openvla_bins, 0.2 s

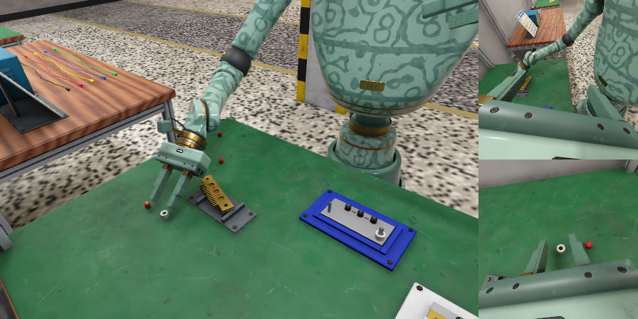R -161 85 669, -38 89 -27, -87 -24 43, 38. L 315 -220 476, -65 0 76, 75 -14 65, 110. Camera 489, -6 -81 -58

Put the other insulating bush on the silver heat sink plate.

129 128 128 128 128 128 88 128 128 128 128 128 128 255
